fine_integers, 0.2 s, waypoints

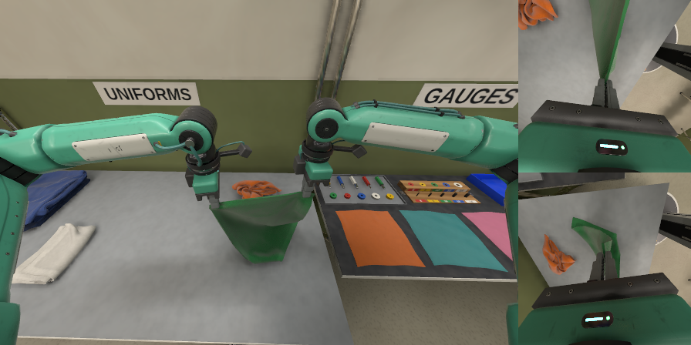R 475 -131 1125, 0 0 -100, -100 -7 0, 4. L 440 117 1121, 1 0 -100, -99 -17 -1, 3. Base. Head 0 40. Camera 141 0 1476, 76 0 -64, 0 -100 0
47472,-13085,112461,-22952,21430,35,368,43965,11717,112052,-24004,20218,-91,278,0,0,0,5,6969

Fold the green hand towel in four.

45007,-12983,114268,-22828,21627,117,596,42414,12058,113816,-23565,20737,-93,0,3,8,0,3,6970
